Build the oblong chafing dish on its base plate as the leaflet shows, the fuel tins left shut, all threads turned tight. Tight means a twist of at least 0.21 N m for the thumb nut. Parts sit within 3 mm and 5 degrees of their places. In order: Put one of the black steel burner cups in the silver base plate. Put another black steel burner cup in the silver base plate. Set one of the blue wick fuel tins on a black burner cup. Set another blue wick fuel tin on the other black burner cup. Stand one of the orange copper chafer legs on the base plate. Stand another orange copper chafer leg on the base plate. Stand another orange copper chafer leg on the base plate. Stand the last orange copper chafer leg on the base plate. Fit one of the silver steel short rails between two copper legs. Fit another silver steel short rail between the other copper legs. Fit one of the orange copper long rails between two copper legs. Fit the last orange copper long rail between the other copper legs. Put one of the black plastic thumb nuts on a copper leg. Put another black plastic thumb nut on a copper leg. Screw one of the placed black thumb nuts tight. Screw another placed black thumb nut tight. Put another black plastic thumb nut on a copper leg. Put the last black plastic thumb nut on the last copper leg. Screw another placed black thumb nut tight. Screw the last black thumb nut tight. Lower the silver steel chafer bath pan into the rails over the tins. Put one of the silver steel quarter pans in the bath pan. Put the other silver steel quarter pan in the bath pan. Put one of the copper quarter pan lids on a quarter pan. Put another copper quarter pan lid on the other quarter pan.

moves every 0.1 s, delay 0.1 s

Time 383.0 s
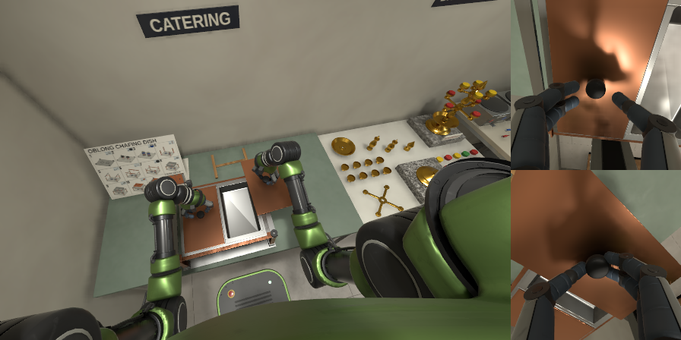C558 R502686349504600499588496453021t500481644i512519646m488519646e549656266 L443696321496600499596504527044t500531646i512470647m488470647e445656234

R439520451500502501500
R444524455500502501500
R457521465
R475513478
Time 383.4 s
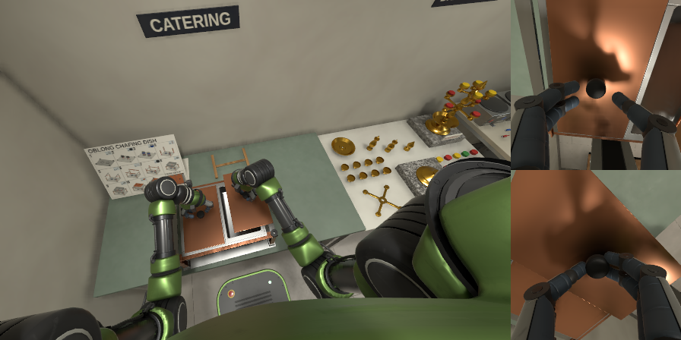C558 R484693335504600499587496451021t500481644i512519646m488519646e551656261 L443696321496600499596504527044t500531646i512470647m488470647e445656234

hold
R497501496
hold
R500499499
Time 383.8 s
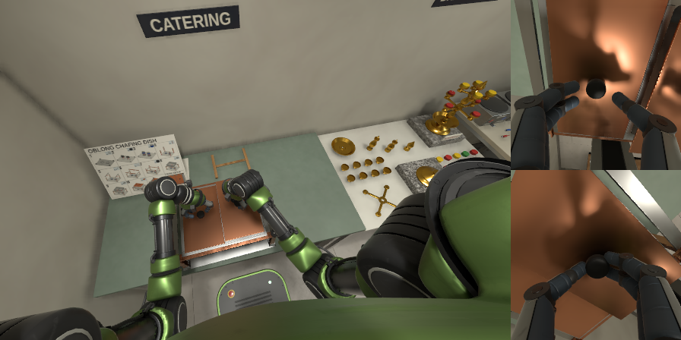C558 R481695332503600499587497450021t500481644i512519646m488519646e551656261 L443696321496600499596504527044t500531646i512470647m488470647e445656234

Rm500474488
hold
R501503500
R501512500
R501518500
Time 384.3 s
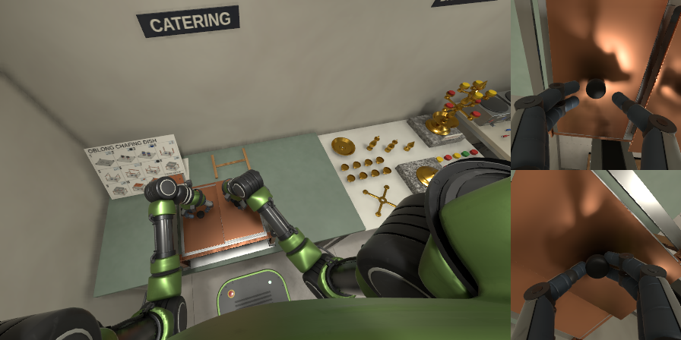C558 R481697332503600499587497450021t500481644i512519646m488519646e551656261 L443696321496600499596504527044t500531646i512470647m488470647e445656234

R501517499
R500512499
R500508499
R500505499
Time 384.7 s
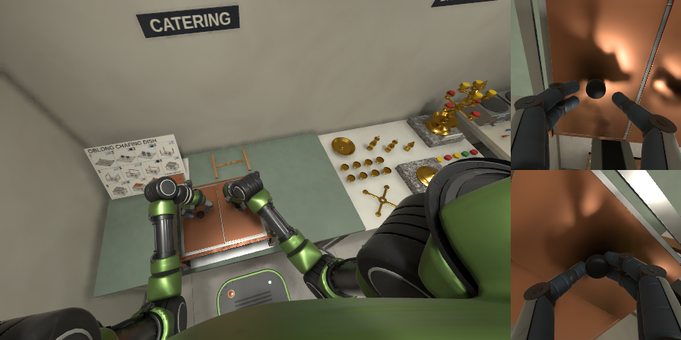C558 R481701332503600499587497450021t500481644i512519646m488519646e552657260 L443696321496600499596504527044t500531646i512470647m488470647e445656234

hold
hold
R501499499
hold
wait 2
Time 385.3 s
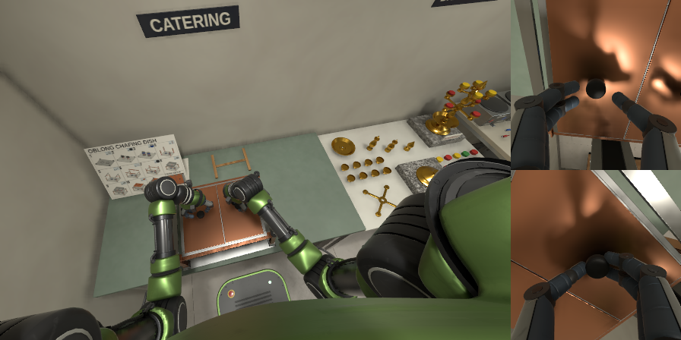C558 R481702332503600499587497450023t500480645i512520647m488520646e552657260 L443696321496600499596504527044t500531646i512470647m488470647e445656234

R500500499t500521492i500479492m500480492
Rt500507498i500493498m500493498
Rt500499500i500501500m500501500
R501500499t500498500i500502500m500502500
Rt500497500i500503500m500503500
Rt500497500i500504500m500504500
Rt500491500i500509500m500510500
Rm500508500
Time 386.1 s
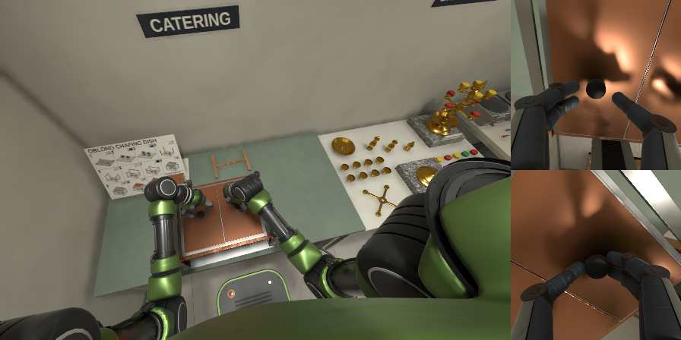C558 R481703332503600499587497450036t500473645i512527647m488527647e552657260 L443696321496600499596504527044t500531646i512470647m488470647e445656234

Ri500505500
Rt500498501
R500497499 L501499498
R501484499 L500496495500499500500
R503468498 L499491489500497500500
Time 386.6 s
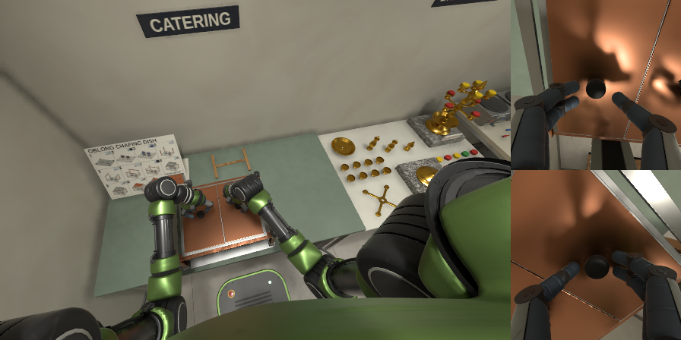C558 R481702332503600499587497450044t500469646i512530647m488530647e552657260 L443696321496600499596504527044t500531646i512470647m488470647e445656234

R514454494 L494477471500489499500
R526447488 L488463452500480499500
R540448482 L481455435500471499500
R548453478 L476454427500467500500
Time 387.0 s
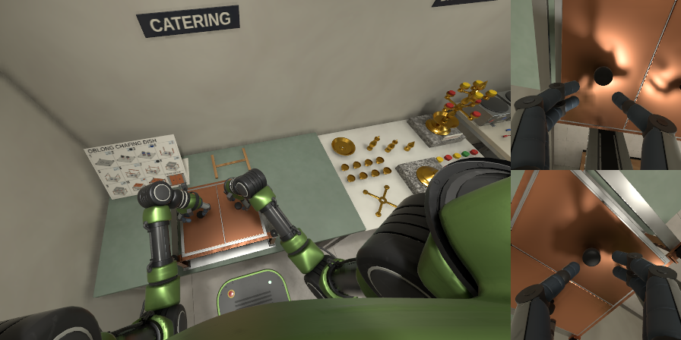C558 R488686330503600499587497450044t500469646i512530647m488530647e554656257 L440686309498600499590503544044t500531646i512470647m488470647e448656222

R551460477 L475459430500470501500
R547467480 L478465440499476501500
R533479486 L485477461499485501500
L492488480499492501500
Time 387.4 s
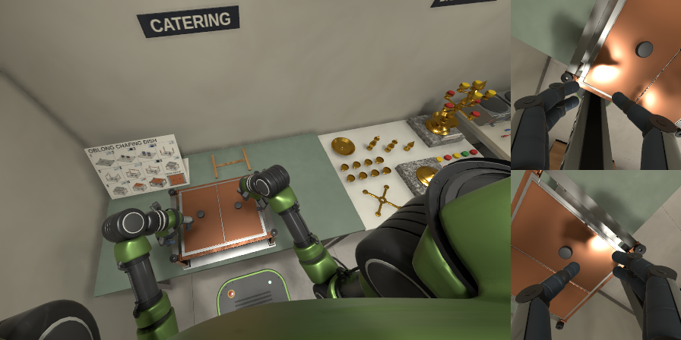C558 R502675325503600500587498450044t500469646i512530647m488530647e558656251 L433674290498600498573502568044t500531646i512470647m488470647e456654209

hold
R501499500
hold
hold
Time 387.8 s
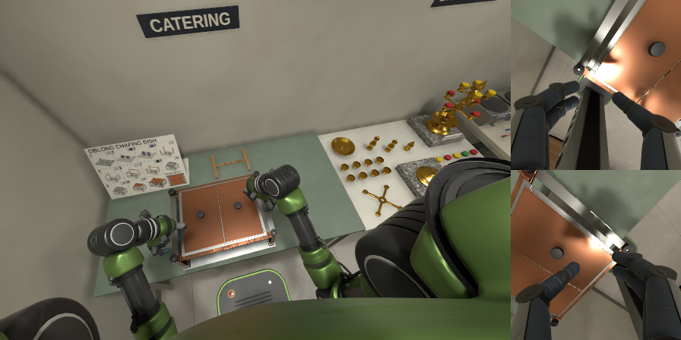C558 R504674324503600499587497450044t500469646i512530647m488530647e558656250 L432673287498600498571503570044t500531646i512470647m488470647e458653207

hold
hold
hold
hold
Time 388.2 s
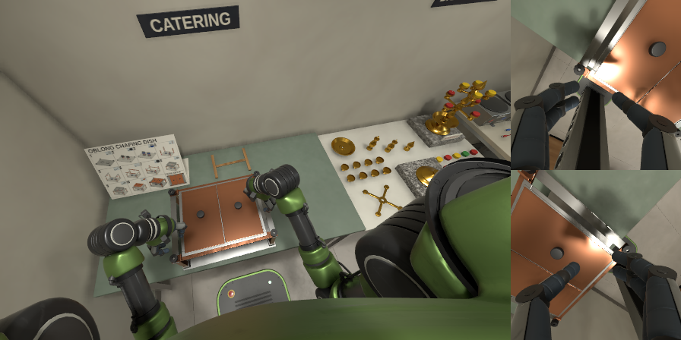C558 R504674324503600499587497450044t500469646i512530647m488530647e558656250 L432673287497600498571504570044t500531646i512470647m488470647e458653208

hold
hold
hold
hold
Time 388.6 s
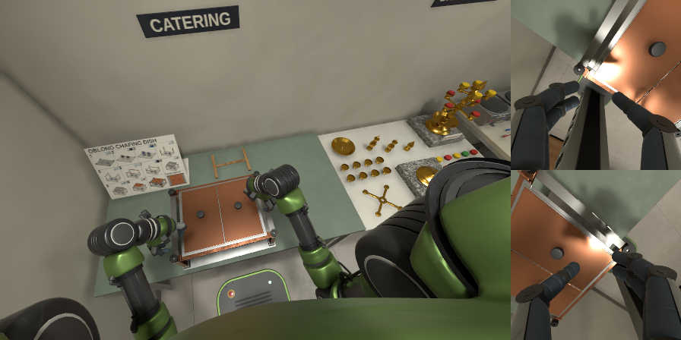C558 R504674324503600499587497450044t500469646i512530647m488530647e558656250 L432673287497600497571504570044t500531646i512470647m488470647e458653207

hold
hold
hold
hold
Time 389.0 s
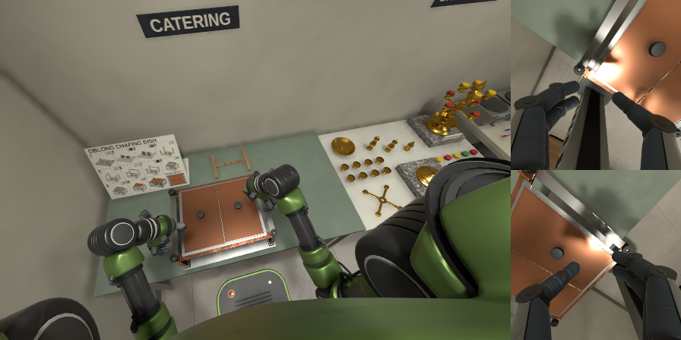C558 R504674324503600499587497450044t500469646i512530647m488530647e558656250 L432673287497600497571504570044t500531646i512470647m488470647e458653208

done
